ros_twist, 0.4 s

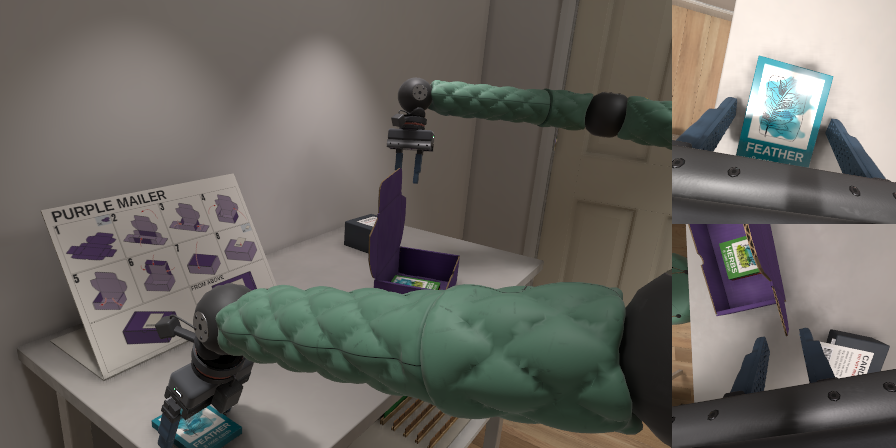R 966 -139 1060, -9 25 -96, 97 23 -3, 34. L 924 618 838, 37 -3 -93, -7 -100 1, 98. Base. Camera 430 1051 1347, 50 -81 -31, -84 -54 4

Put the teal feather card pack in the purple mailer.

right_twist: {linear: {x: 0.000, y: 0.000, z: 0.000}, angular: {x: 0.00, y: 0.00, z: 0.00}}
right_gripper: {position: 0.034}
left_twist: {linear: {x: 0.001, y: 0.000, z: -0.001}, angular: {x: 0.01, y: 0.00, z: 0.00}}
left_gripper: {position: 0.075}
cmd_vel: {linear: {x: 0.000, y: 0.000}, angular: {z: 0.000}}
